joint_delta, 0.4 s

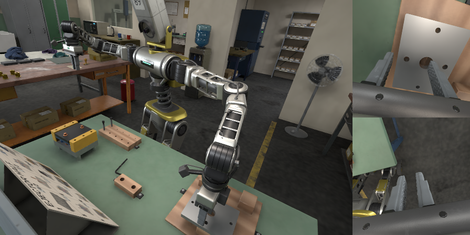R joints 88 72 -62 112 -80 115 29, 365 -340 291, 0 0 -100, 23 -97 0, 17. L joints 92 86 -107 63 97 -77 -97, 337 649 95, 0 -1 -100, -95 -30 0, 59. Torso joints 467. Base. Camera 667 821 590, -62 -63 -47, -74 66 9

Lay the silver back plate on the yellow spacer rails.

L488493496474511512481500 B500500500
